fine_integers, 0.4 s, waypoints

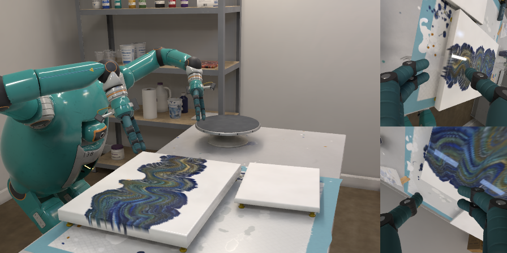R 517 -305 1017, 46 -17 -87, -41 83 -38, 53, tips 0 -41 146, 12 29 147, -12 29 147. L 497 227 973, 33 -57 -75, 15 -75 64, 55, tips 0 42 146, 12 -30 147, -12 -30 147. Camera 1076 -1248 1404, -37 88 -29, 92 38 -2
51708,-30519,101675,-7098,25964,-4110,5348,0,-4128,14585,1152,2930,14694,-1151,2930,14694,49715,22736,97253,24291,3364,3501,5498,0,4202,14605,1152,-3006,14703,-1152,-3006,14702

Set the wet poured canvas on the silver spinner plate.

54840,-35605,98825,-8302,23231,-6022,3732,0,-3300,14591,1151,2446,14689,-1152,2446,14689,52282,21727,95313,21345,3982,4605,3204,0,2445,14609,1152,-2406,14703,-1152,-2406,14703
